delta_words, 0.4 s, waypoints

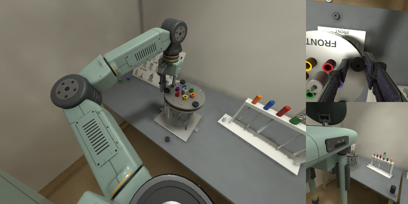R 70 346 444, 0 100 0, -83 0 55, 34. Base. Head 22 45. Camera 1351, 0 70 71, 100 0 0

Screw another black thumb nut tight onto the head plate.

R left 1 away 1 cw 1 B500500500
